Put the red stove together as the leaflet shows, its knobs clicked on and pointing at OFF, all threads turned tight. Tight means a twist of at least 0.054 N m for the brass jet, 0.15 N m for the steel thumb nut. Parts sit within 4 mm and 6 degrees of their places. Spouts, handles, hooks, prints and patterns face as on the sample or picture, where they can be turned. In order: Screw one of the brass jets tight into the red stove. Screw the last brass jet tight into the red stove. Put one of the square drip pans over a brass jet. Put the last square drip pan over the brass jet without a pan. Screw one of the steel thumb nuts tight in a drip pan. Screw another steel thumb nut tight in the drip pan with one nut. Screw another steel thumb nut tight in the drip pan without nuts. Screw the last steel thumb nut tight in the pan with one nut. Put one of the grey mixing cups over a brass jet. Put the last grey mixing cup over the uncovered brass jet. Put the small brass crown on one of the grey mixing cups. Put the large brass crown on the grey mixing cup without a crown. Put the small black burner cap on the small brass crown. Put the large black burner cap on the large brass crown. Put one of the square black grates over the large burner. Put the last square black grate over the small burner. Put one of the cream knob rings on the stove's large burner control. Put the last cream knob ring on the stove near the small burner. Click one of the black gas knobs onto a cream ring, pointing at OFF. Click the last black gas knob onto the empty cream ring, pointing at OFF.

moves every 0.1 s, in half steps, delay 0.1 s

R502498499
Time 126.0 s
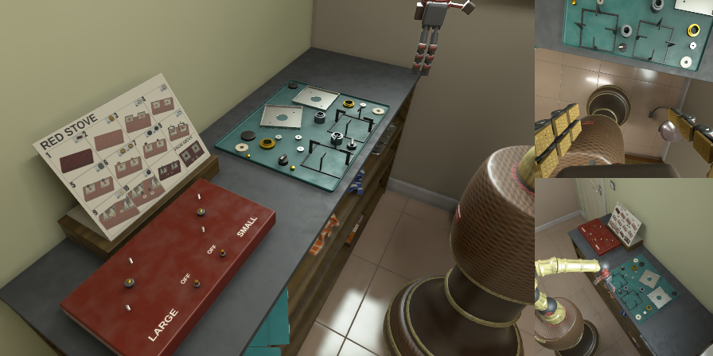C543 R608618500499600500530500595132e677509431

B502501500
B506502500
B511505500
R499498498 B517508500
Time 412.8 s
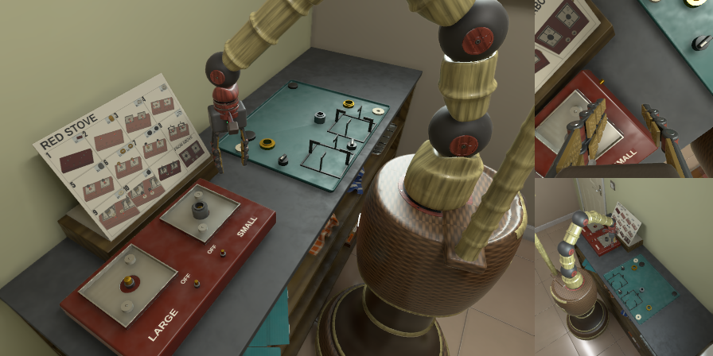C543 R472664449498600499595502533059e552528430

R579504609502482499500
R581506610501482497500
R580506611502480499500
R579506609502480499500
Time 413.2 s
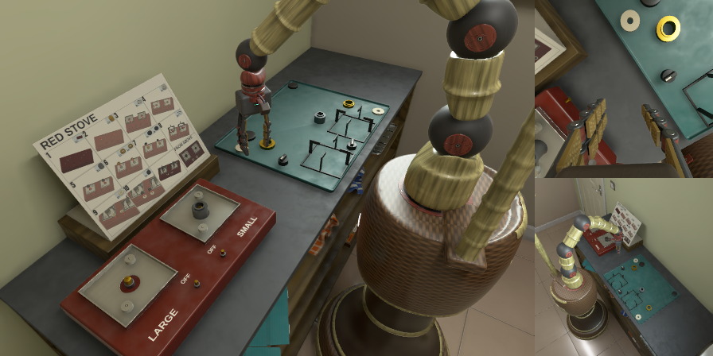C543 R488666472499600499589502545059e560526438

R579506609503482498500
R577504610503482498500
R579506609502482499500
R579506609502482499500
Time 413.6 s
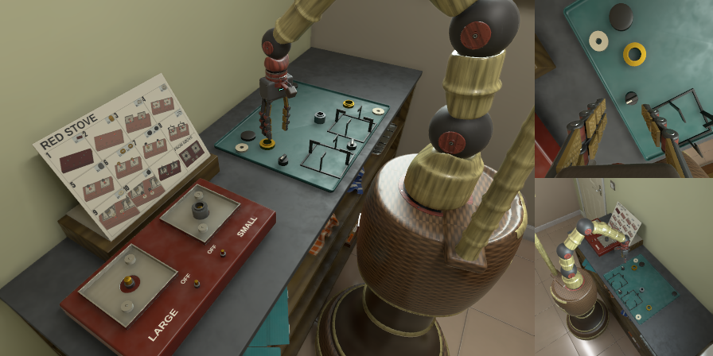C543 R504667495499600499582501557059e566527448

R579506609502480499500
R577504610503480498500
R576504609503482498500
R578504608503482498500
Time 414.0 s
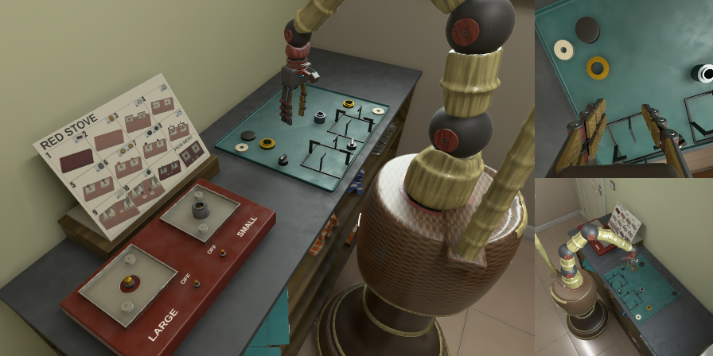C543 R520669518499600499573502568059e571529459

R578506608502480499500
R576508606502480499500
R571512600502484499500
R564518588503486498500
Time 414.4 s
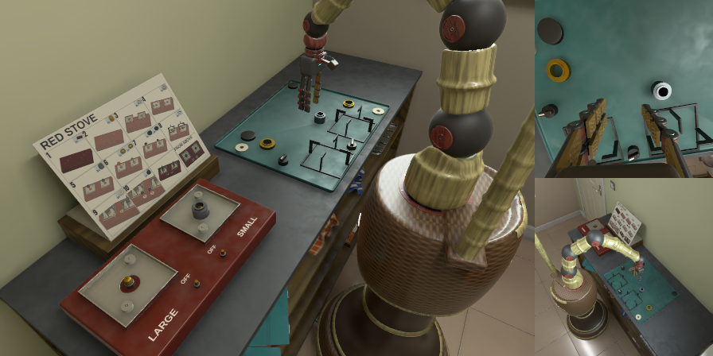C543 R536670541499600499563502578059e576533471

R549526567503486498500
R534532545504490500500
R516528523503494501500
R507518508502496499500
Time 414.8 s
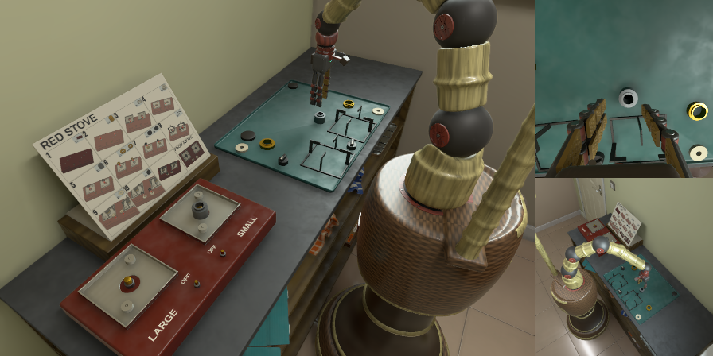C543 R547676556499600500556501583059e579540481

R503508501
hold
hold
hold
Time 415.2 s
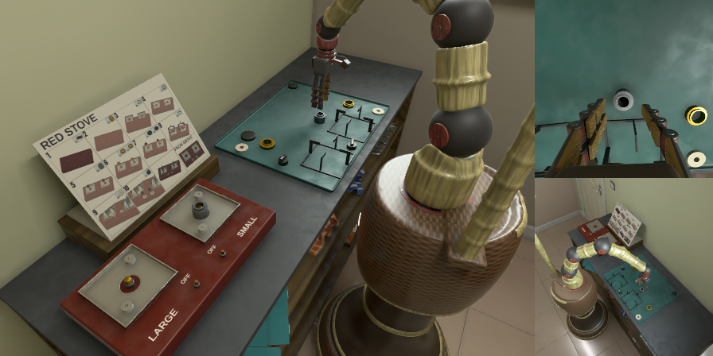C543 R548679558499600500554500584059e579541483

hold
R501496497
R500496496
R499496494
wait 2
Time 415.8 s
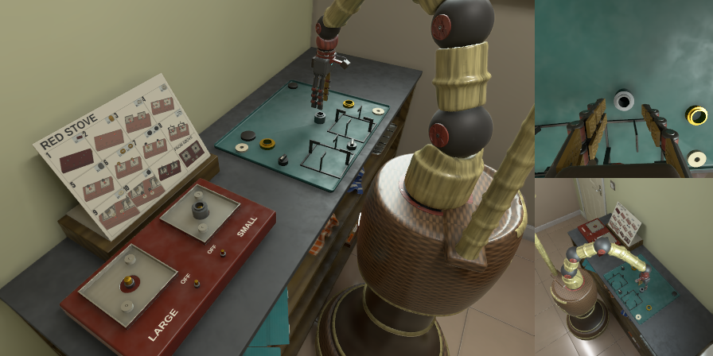C543 R547679557499600500554500584059e579541483

R503496498
R503498498
R501508497
R501520497
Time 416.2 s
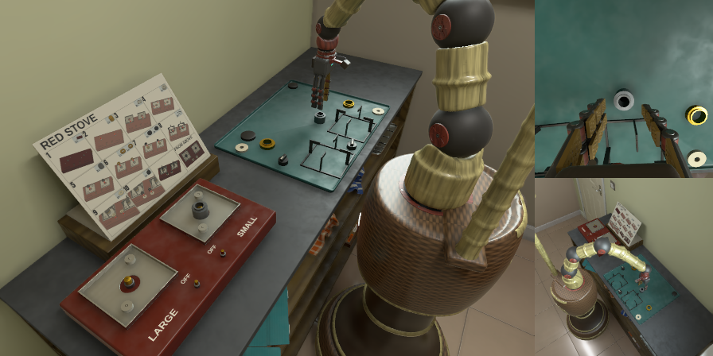C543 R548679557499600500554500584059e579541483

R501532497
R502540499
R502544496
R502542496
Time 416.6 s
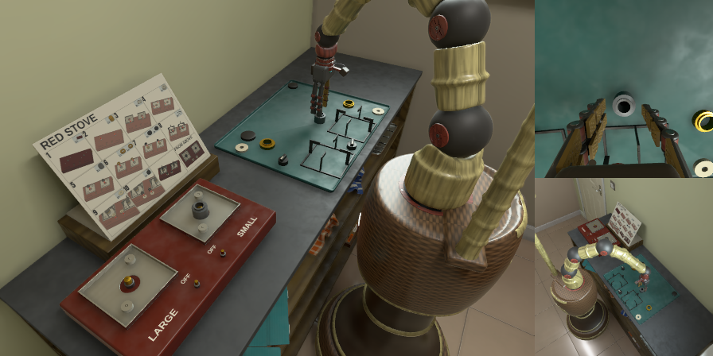C543 R548687557500600500554500584059e578545486

R501534497
R501524497
R502514499
R501508497
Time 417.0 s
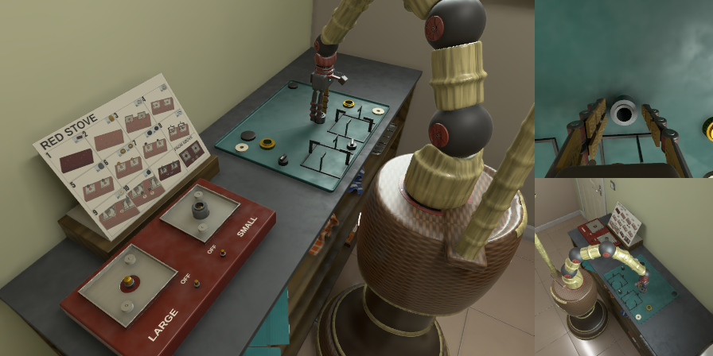C543 R548695557500600500554500584059e576549489

hold
hold
R503496498500500500478
hold
hold
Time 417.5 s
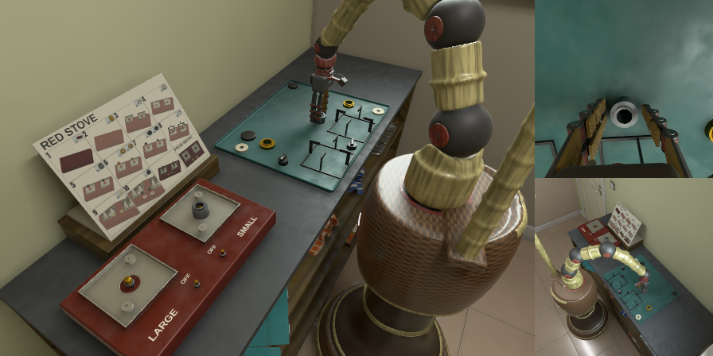C543 R548696557500600500554500584059e576550490

hold
hold
hold
R501496497
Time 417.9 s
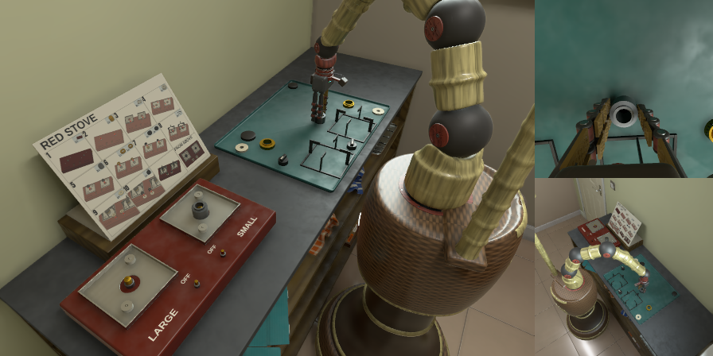C543 R548696557500600500554500584042e576550490

hold
R501496497501500502493
R501496497501500502504
R501496497500500500500
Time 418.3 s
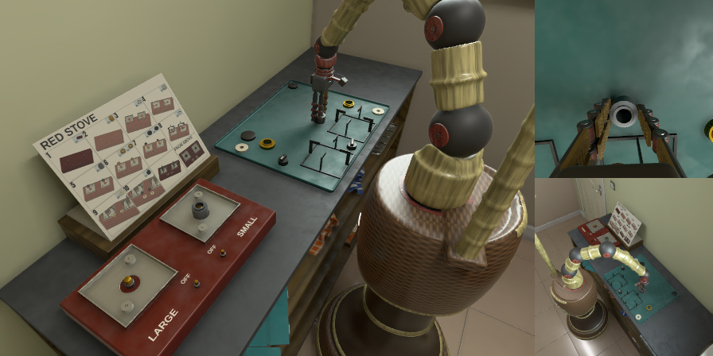C543 R548696557499600500554500584042e576550490

hold
hold
hold
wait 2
R501482497
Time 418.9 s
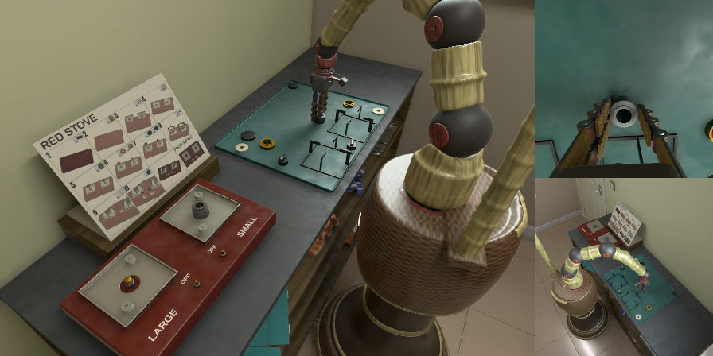C543 R548696557499600500554500584042e576550490

R498466492
R486452476
R473446454
R453450425
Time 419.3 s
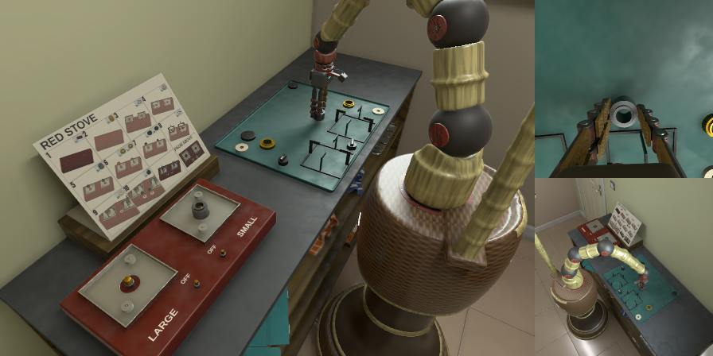C543 R546689554499600501554500584042e577547486

R437458405
R430468393
R429472391
R429476391
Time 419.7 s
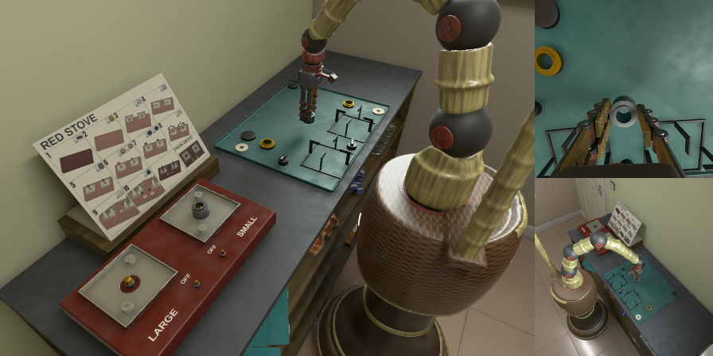C543 R532681534500600501554499584042e572538473

R429476391
R428476389
R428476389
R428476389
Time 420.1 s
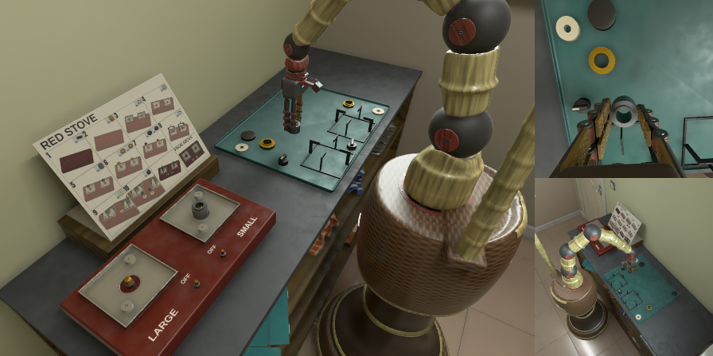C543 R517677512500600501554499584042e568532460

R429476391
R429474391
R429474391
R428474389
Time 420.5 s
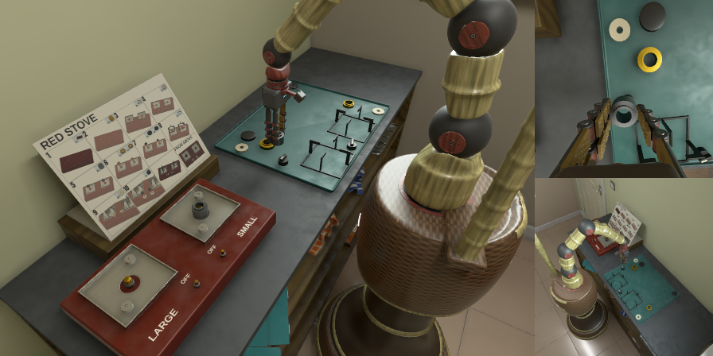C543 R501672489500600501554499584042e563529448

R428476389
R427476392
R427478392
R427476392
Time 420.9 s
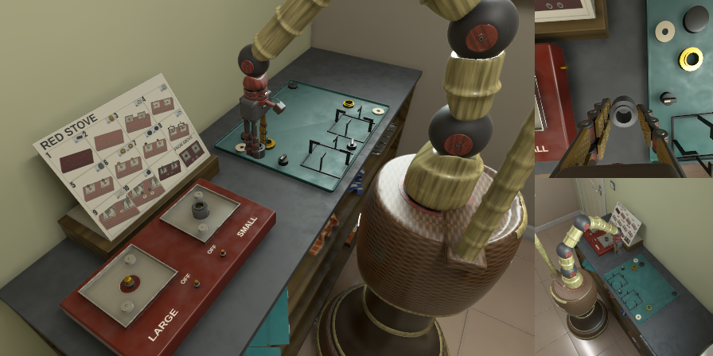C543 R486668466499600501554500584042e559527437

R427476392
R427476392
R428480394
R428482394
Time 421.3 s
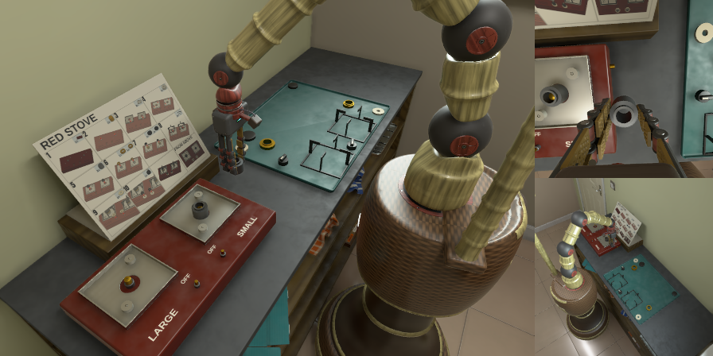C543 R471664443500600501554500584042e553528428

R425484393
R427488392
R427490392
R427494392
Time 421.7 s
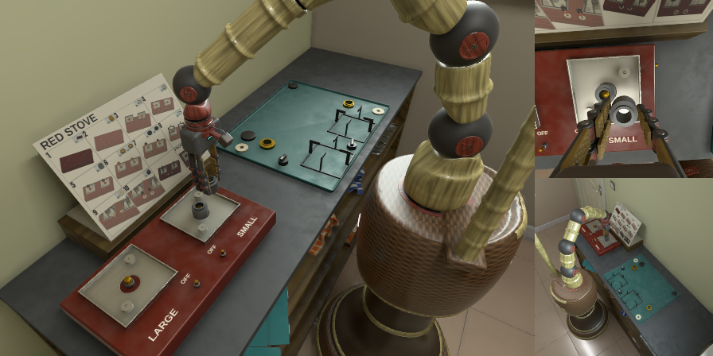C543 R455661420500600500554500584042e544532419

R427498392
R425498393
R427500392
R426500390
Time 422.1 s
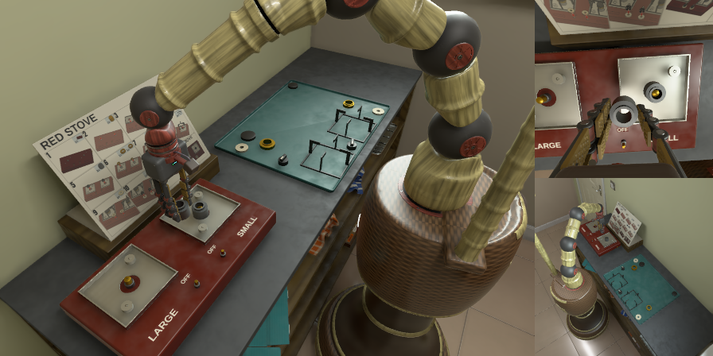C543 R439661397500600500554500584042e533539409

R427504392
R431506399
R438508407
R446512420
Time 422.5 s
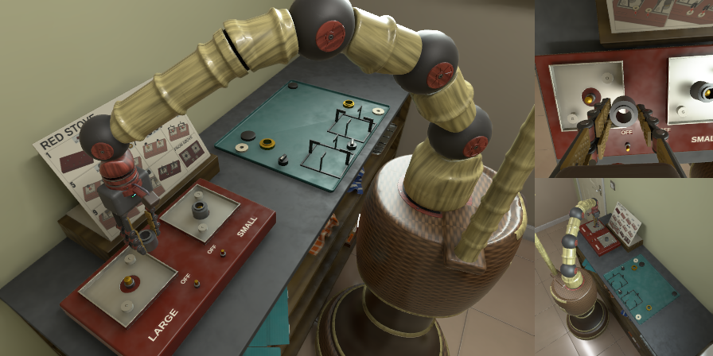C543 R424663374500600500554500584042e522552398

R457520435
R472526456
R482528473
R493522488
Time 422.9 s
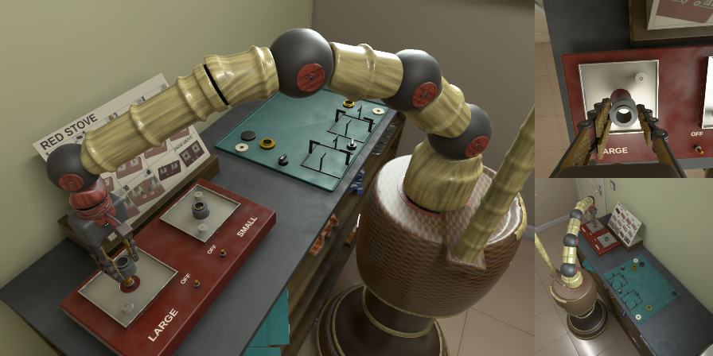C543 R416668361500600500554500584042e514564390

R499512498
R503502501
hold
hold
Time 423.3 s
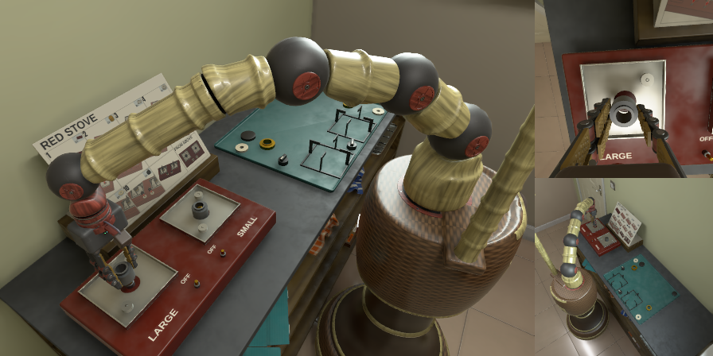C543 R415671360499600499554501584042e512568389

hold
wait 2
R506494506
hold
hold
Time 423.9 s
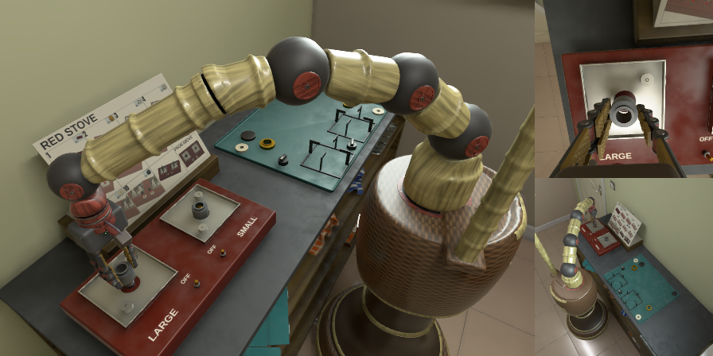C543 R415671361499600499554501584042e512567389

hold
hold
R504502502
R504508502
R504516502
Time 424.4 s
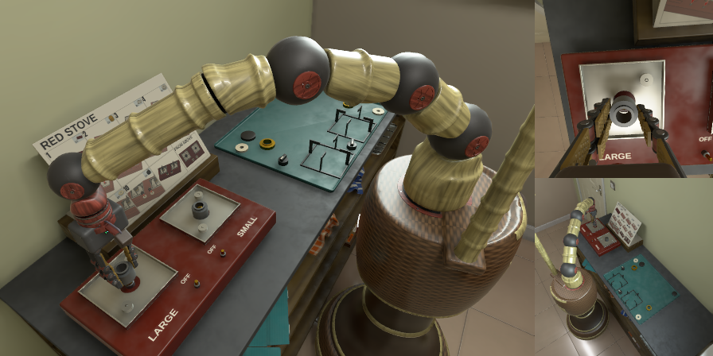C543 R415671361499600499554501584042e512567389

R503518501
R503518501
R504516502
R504514502
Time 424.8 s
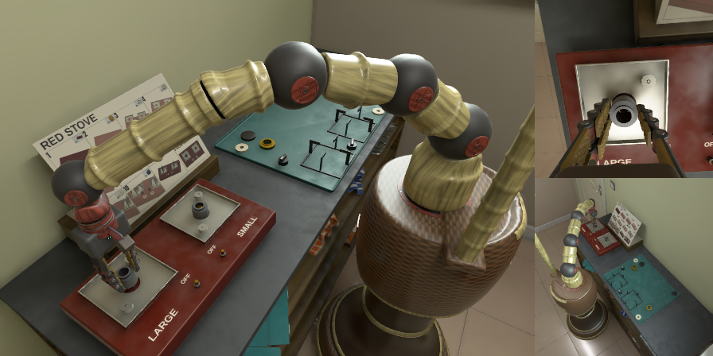C543 R415676361499600499554501584042e511570389

R504512502
R503508501
R505504501
Re485512495
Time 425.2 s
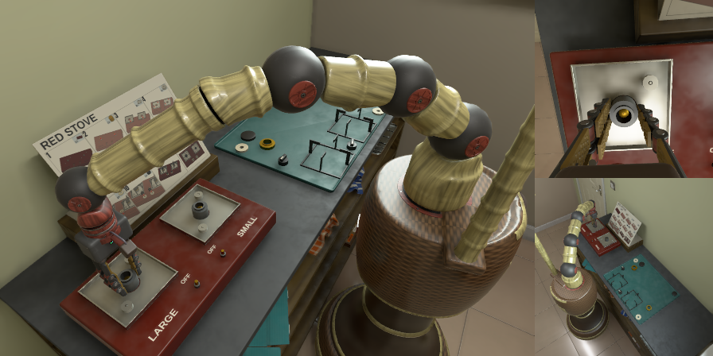C543 R415679361499600499554501584042e511571389

hold
R503498501
hold
R503498501500500500512
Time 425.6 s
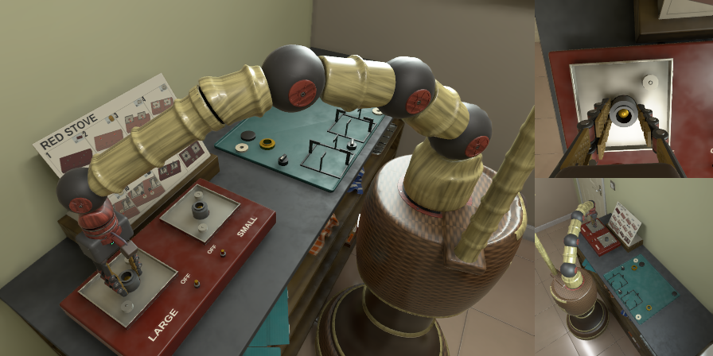C543 R415680361499600499554501584042e511571389

hold
hold
hold
hold
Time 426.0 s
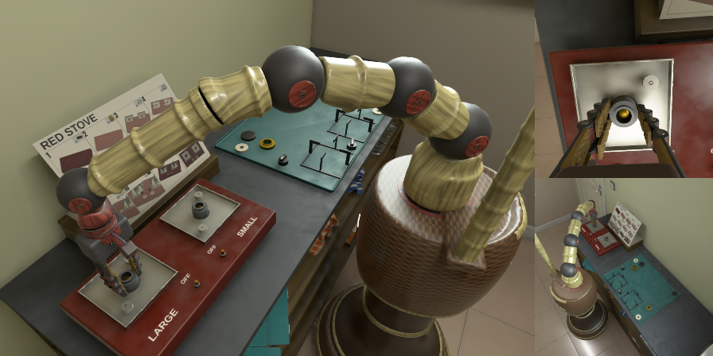C543 R415680361499600499554501584044e510571388

hold
R504494502
hold
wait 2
R503480501
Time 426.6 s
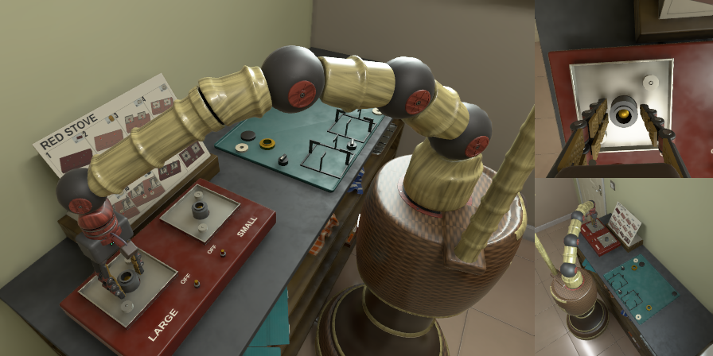C543 R415680361499600499554501584054e510571389

R504462502500500500508
R507438508
R518426519
R542432554
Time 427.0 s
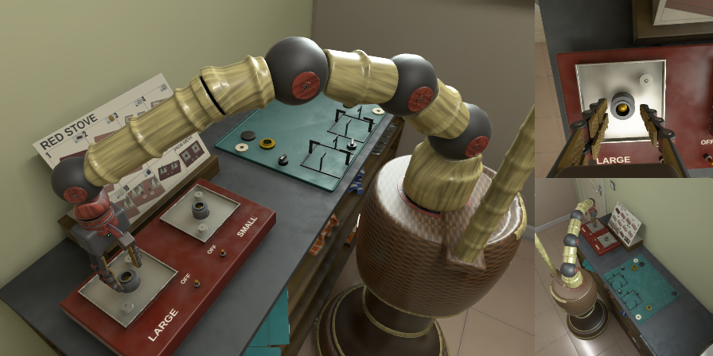C543 R415672361499600499554501584054e512567389

R569452589
R583474609
R585488612
R584498611
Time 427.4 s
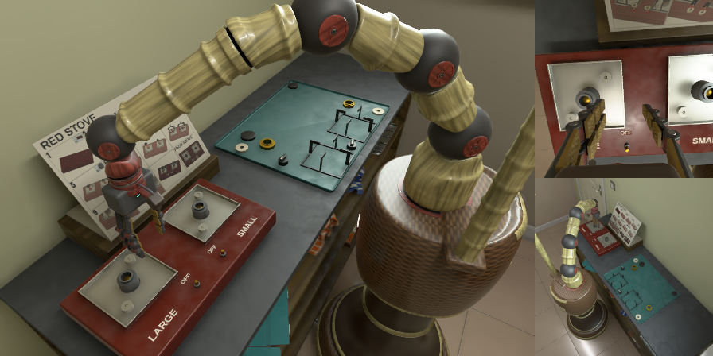C543 R429663380499600499554502584062e523550398

R584498611
R584498611
R587496611
R587496611
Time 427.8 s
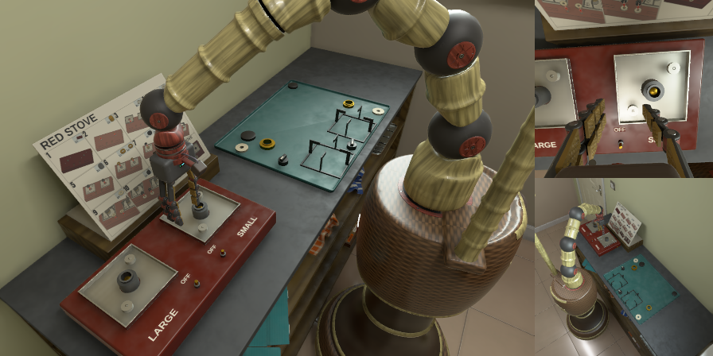C543 R446663403499600499554502584062e535538409

R585498612
R583500613
R583502613
R585502612
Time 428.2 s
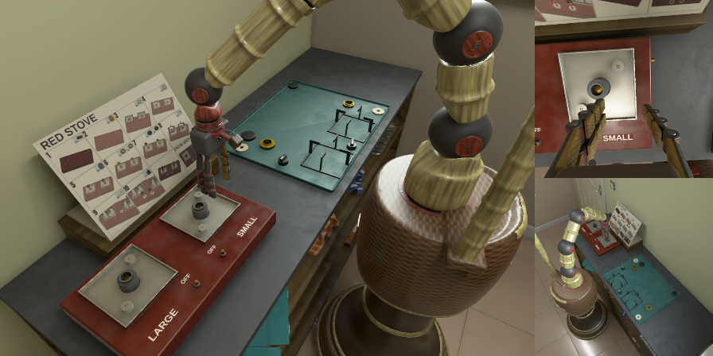C543 R464664427499600499554502584062e547530420

R585502612
R583502613
R585504612
R582504612
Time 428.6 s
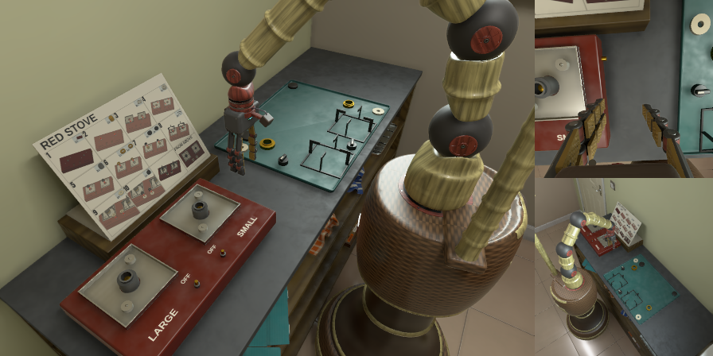C543 R481665450499600499554502584062e557526429

R582504612
R583504613
R583504613
R583504613
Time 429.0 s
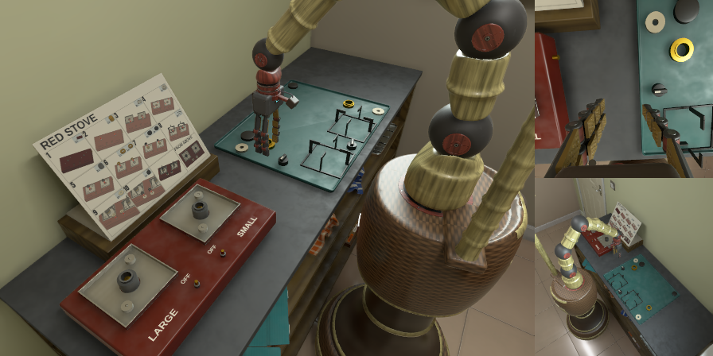C543 R499666474499600499554502584062e565524437

R583506613
R583506613
R583506613
R583504613
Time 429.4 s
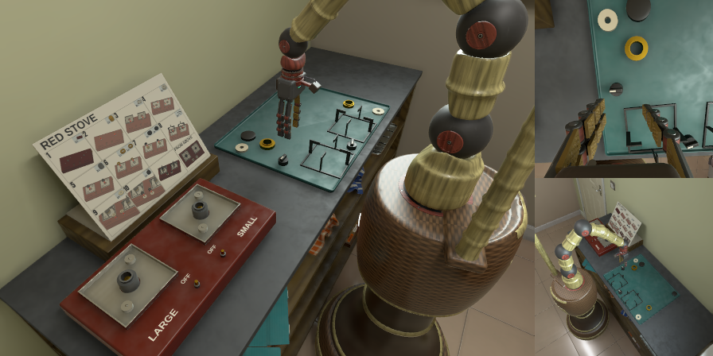C543 R516668497499600499554502584062e571524446

R583504613
R582504612
R582504612
R582504612
